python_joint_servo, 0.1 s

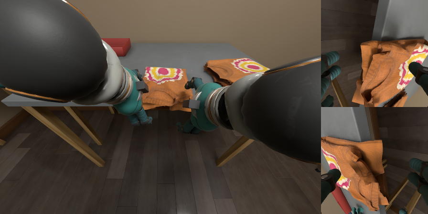R joints 64 44 -91 127 6 -82 -66, 412 -75 826, 71 14 -69, -70 13 -70, 100, tips 0 -59 146, 12 58 147, -12 58 147. L joints 70 41 -88 123 -160 80 113, 426 51 837, 64 -13 -76, 77 14 62, 101, tips 0 60 145, 12 -58 146, -12 -58 147. Torso joints 486. Base. Head 0 45. Camera 190 0 1046, 71 0 -71, 0 -100 0
right.servo_j([1.109, 0.769, -1.583, 2.220, 0.113, -1.438, -1.159])
right.gripper.move(0.100)
right.move_thumb(0.000, -0.059, 0.146)
right.move_index(0.012, 0.058, 0.147)
right.move_middle(-0.012, 0.058, 0.147)
left.servo_j([1.214, 0.722, -1.533, 2.150, -2.786, 1.402, 1.964])
left.gripper.move(0.101)
left.move_thumb(0.000, 0.060, 0.145)
left.move_index(0.012, -0.058, 0.146)
left.move_middle(-0.012, -0.058, 0.147)
torso.move(0.486)
base.move(0.000, 0.000, 0.000)
head.move(-0.001, 0.786)

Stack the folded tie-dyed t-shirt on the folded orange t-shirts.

right.servo_j([1.110, 0.772, -1.584, 2.211, 0.108, -1.429, -1.159])
right.move_middle(-0.012, 0.057, 0.147)
left.servo_j([1.317, 0.687, -1.692, 2.147, -2.848, 1.403, 2.126])
left.move_index(0.012, -0.058, 0.147)
